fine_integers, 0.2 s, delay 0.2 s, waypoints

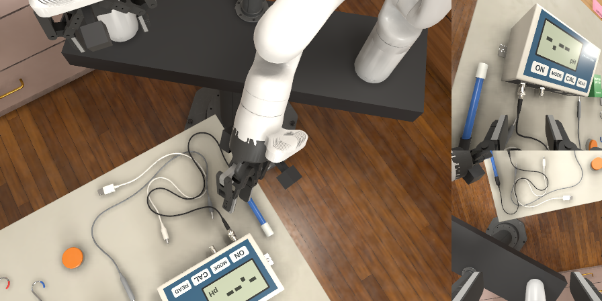R 344 -155 365, 2 8 -100, 48 -88 -6, 85. L 491 57 125, 61 -8 -79, 64 -53 55, 40. Camera 645 69 880, -29 -6 -95, -18 98 -1
34413,-15507,36466,-29743,-7566,-671,8530,49112,5707,12501,23454,12527,7495,4038

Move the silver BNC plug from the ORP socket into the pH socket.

34411,-15499,36466,-29743,-7566,-672,8533,50263,6109,9715,23672,10857,8183,4038
